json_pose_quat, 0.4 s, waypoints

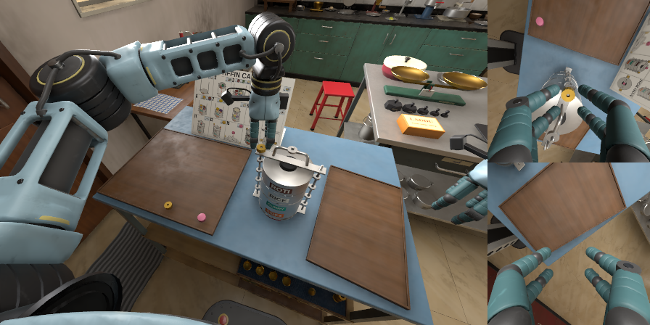R 439 -352 232, 0 0 -100, 74 -67 0, 48, tips 19 -32 131, 19 32 131, -19 33 131, -19 -32 131. L 495 78 263, 0 1 -100, 97 23 0, 25, tips 19 21 131, 19 -21 131, -19 -21 131, -19 21 131. Base. Head 16 48. Camera 129 20 583, 64 18 -75, 27 -96 0
{"right": {"position": [0.439, -0.352, 0.232], "rotation": [0.001, -0.915, -0.404, 0.000], "gripper": 0.048, "thumb": [0.019, -0.032, 0.131], "index": [0.019, 0.032, 0.131], "middle": [-0.019, 0.033, 0.131], "ring": [-0.019, -0.032, 0.131]}, "left": {"position": [0.495, 0.078, 0.263], "rotation": [0.001, -0.621, -0.784, -0.003], "gripper": 0.025, "thumb": [0.019, 0.021, 0.131], "index": [0.019, -0.021, 0.131], "middle": [-0.019, -0.021, 0.131], "ring": [-0.019, 0.021, 0.131]}, "base": [0.000, 0.000, 0.000], "head": [0.276, 0.839]}

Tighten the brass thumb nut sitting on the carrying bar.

{"right": {"position": [0.439, -0.351, 0.232], "rotation": [0.000, -0.915, -0.404, 0.000], "gripper": 0.049, "thumb": [0.019, -0.033, 0.131], "ring": [-0.019, -0.033, 0.131]}, "left": {"position": [0.494, 0.077, 0.254], "rotation": [0.000, -0.287, -0.958, -0.003], "gripper": 0.012, "thumb": [0.019, 0.013, 0.131], "index": [0.019, -0.015, 0.131], "middle": [-0.019, -0.014, 0.131], "ring": [-0.019, 0.016, 0.131]}}
